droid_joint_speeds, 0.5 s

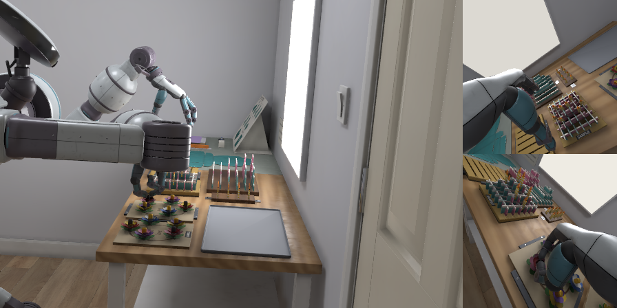R joints 126 0 -95 119 50 -84 90, 477 310 35, 0 1 -100, 83 55 0, 0, tips 23 42 134, 28 70 136, 9 56 79. L joints 23 67 58 117 79 -101 7, 501 623 242, 0 0 -100, -100 0 0, 119, tips 21 14 152, 30 -130 154, 6 -130 154. Torso joints 272. Camera 742 -1548 538, -1 98 -18, 100 2 7

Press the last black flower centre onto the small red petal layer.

[0.05, 0.03, 0.10, 0.01, 0.10, -0.04, -0.05, 0.85, 0.001, -0.024, 0.000, -0.005, 0.030, 0.000, 0.000, -0.005, 0.022, 0.00, 0.00, 0.00, 0.00, 0.00, 0.00, 0.00, 0.00, 0.000, 0.000, 0.000, 0.000, 0.000, 0.000, 0.000, 0.000, 0.000, 0.000]
